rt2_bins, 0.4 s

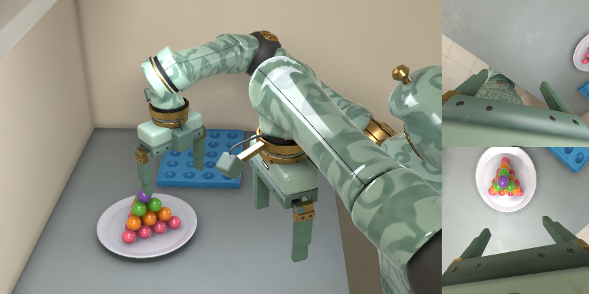R 473 -373 184, 0 -1 -100, -94 -34 0, 110. L 407 -65 282, 0 0 -100, 0 -100 0, 110. Base. Camera 704 502 813, -30 -79 -53, -93 36 -1

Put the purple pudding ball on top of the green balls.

0 126 131 128 128 128 128 0 128 128 128 128 128 128 0 128 128 128
